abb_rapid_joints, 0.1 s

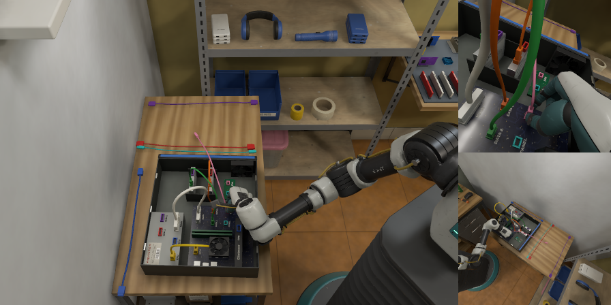R joints -2 27 86 -14 -95 132, 322 -537 47, 23 -21 -95, -60 -80 3, 0, tips 15 37 124, 16 58 126, 7 45 63, -10 43 56, -22 42 51. Torso joints 445. Base. Camera 665 -10 1215, -33 -50 -81, -83 55 0
MoveAbsJ [-2.2,27.2,86.0,-13.5,-94.7,131.7], vmax, fine, tool0;
g_MoveTo 0.0;
Set_thumb [14.6,37.2,123.9];
Set_index [15.7,57.8,126.0];
Set_middle [6.8,44.7,62.9];
Set_ring [-9.8,42.8,56.0];
Set_little [-22.3,41.7,50.9];
Set_torso [445.5];
Set_base [0.0,0.0,0.0];

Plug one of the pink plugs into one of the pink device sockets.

MoveAbsJ [-2.7,27.0,86.2,-13.3,-94.8,131.8], vmax, fine, tool0;
Set_thumb [18.7,74.2,103.9];
Set_index [23.7,19.9,104.1];
Set_middle [6.8,44.7,63.8];
Set_ring [-9.9,43.0,56.5];
Set_little [-22.0,41.7,50.9];
Set_base [0.0,0.1,0.0];
